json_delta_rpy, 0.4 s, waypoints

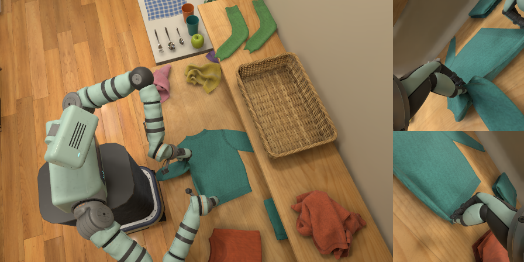R 498 -262 836, -28 -3 -96, 95 11 -28, 0, tips 10 36 104, 18 37 104, 2 42 105. L 459 -47 896, 0 0 -100, -100 -2 0, 0, tips 13 -31 105, 18 -42 105, 3 -39 104. Base. Camera 447 -425 2130, 7 37 -93, 96 -27 -4

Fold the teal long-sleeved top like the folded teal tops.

{"right": {"position": {"x": 6.4, "y": 0.2, "z": 2.3}, "rotation": {"roll": -0.9, "pitch": 4.9, "yaw": 0.0}, "thumb": {"thumb_x": 9.1, "thumb_y": 40.4, "thumb_z": -26.9}, "index": {"index_x": -4.3, "index_y": -23.7, "index_z": -16.5}, "middle": {"middle_x": 1.8, "middle_y": -14.4, "middle_z": -8.0}}, "left": {"position": {"x": 27.6, "y": 2.4, "z": 2.7}, "rotation": {"roll": 0.1, "pitch": -0.1, "yaw": 1.4}, "thumb": {"thumb_x": 6.7, "thumb_y": -41.3, "thumb_z": -26.6}, "index": {"index_x": -4.0, "index_y": 27.2, "index_z": -17.1}, "middle": {"middle_x": 1.1, "middle_y": 10.5, "middle_z": -7.7}}, "base": {"forward": -0.1, "left": -0.1, "turn_left": 0.0}}
